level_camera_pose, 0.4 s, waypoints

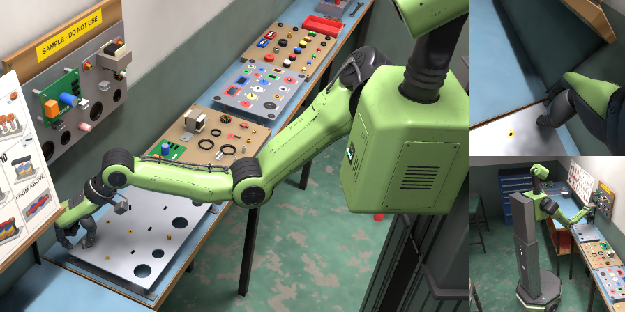R -276 974 848, 1 100 0, -97 1 -24, 16, tips 16 21 126, 16 61 126, 7 43 75, -10 40 66. Base. Camera 1011, 5 63 77, 100 -8 0
R431744462501600500403501476016t500500500i500500500m500500500r500500500 B500500500

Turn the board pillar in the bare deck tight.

R430744461500600500403500475000t499530493i499500500m500500499
